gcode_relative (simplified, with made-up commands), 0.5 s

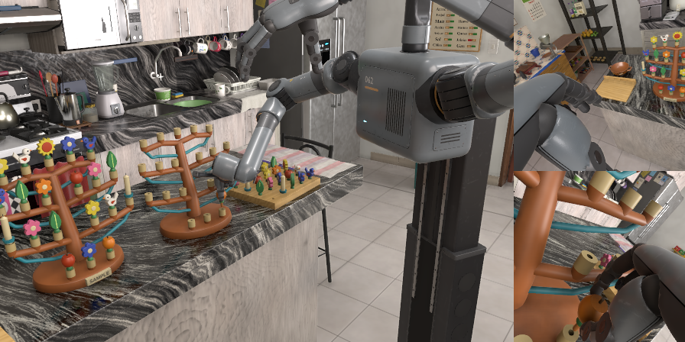R 430 -462 123, -3 -32 -95, -37 -88 30, 19, tips 17 21 124, 25 69 125, 6 44 68, -13 42 60. L 531 278 641, -3 -34 -94, -96 26 -7, 96, tips 17 13 122, 29 -106 123, 6 -107 125, -18 -107 121. Base. Camera 836 969 743, -33 -88 -35, -93 36 -3

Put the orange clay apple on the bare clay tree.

T1 G91 G1 X0.5 Y0.0 Z-11.9 A0.0 B0.0 C0.0 S3.9
